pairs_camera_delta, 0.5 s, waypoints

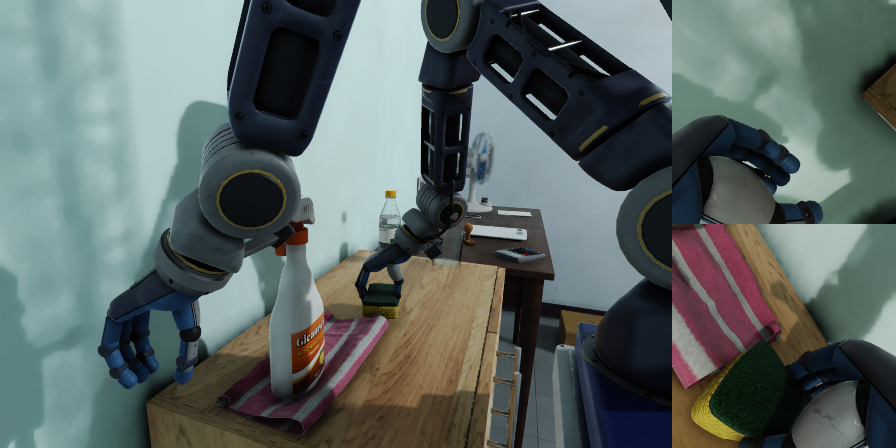R 85 146 784, 0 98 21, -98 -4 19, 38, tips 13 13 105, 18 64 106, 4 63 106, -10 65 102. L -165 138 391, 0 98 22, 96 6 -27, 25, tips 12 -20 105, 17 -58 105, 3 -58 105, -11 -58 102. Camera 352, 0 -98 -22

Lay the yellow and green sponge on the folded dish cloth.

R: position x=-77 y=-3 z=-83 rotation rx=+0.1 ry=+13.9 rz=+3.2 grip=-16 thumb thumb_x=+0 thumb_y=+9 thumb_z=-1 index index_x=+0 index_y=-4 index_z=+0 middle middle_x=+0 middle_y=-4 middle_z=-1 ring ring_x=-1 ring_y=+0 ring_z=+0 | L: position x=+0 y=+0 z=+0 grip=-1 thumb thumb_x=+0 thumb_y=+1 thumb_z=+0 index index_x=+1 index_y=-1 index_z=+0 middle middle_x=+0 middle_y=+1 middle_z=+0 ring ring_x=+0 ring_y=+0 ring_z=+0
